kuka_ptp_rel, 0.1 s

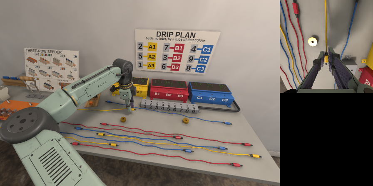R joints -69 97 84 99 -102 -92 58, 712 147 64, 0 -7 -100, 100 0 0, 11. Torso joints 607. Base. Head 9 38. Camera 241 14 549, 78 12 -62, 16 -99 0

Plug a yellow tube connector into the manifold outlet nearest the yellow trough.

PTP_REL {A1 1.20, A2 0.65, A3 -0.37, A4 -1.54, A5 -0.19, A6 -0.85, A7 0.68}
GRIP(0.0)
